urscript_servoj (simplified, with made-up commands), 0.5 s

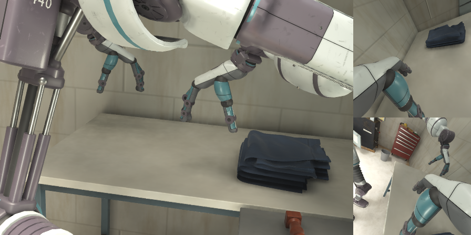R joints 69 56 -66 133 84 -64 -23, 424 -70 203, 0 0 -100, -4 100 0, 119, tips 21 -14 152, 30 130 154, 6 130 155. L joints 49 86 -48 129 62 -48 27, 529 349 206, 0 1 -100, -92 40 0, 119, tips 21 14 152, 30 -130 153, 6 -130 155. Torso joints 529. Base. Camera -474 -622 500, 78 57 -27, 60 -80 6
right: servoj([1.2003, 0.9793, -1.1507, 2.3299, 1.4675, -1.1085, -0.3935])
right: rq_move(0)
right: set_thumb([0.021, -0.014, 0.152])
right: set_index([0.030, 0.130, 0.154])
right: set_middle([0.006, 0.130, 0.155])
left: servoj([0.8564, 1.4947, -0.8338, 2.2601, 1.0799, -0.8312, 0.4739])
left: rq_move(0)
left: set_thumb([0.021, 0.014, 0.152])
left: set_index([0.030, -0.130, 0.153])
left: set_middle([0.006, -0.130, 0.155])
set_torso([0.529])
set_base([0.000, 0.000, 0.0000])

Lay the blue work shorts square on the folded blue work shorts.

right: servoj([1.2007, 0.9786, -1.1517, 2.3343, 1.4630, -1.1102, -0.3866])
left: servoj([0.8535, 1.5030, -0.8347, 2.2613, 1.0830, -0.8279, 0.4744])
left: set_thumb([0.021, 0.013, 0.152])
left: set_middle([0.006, -0.131, 0.155])
set_base([0.000, 0.000, -0.0001])
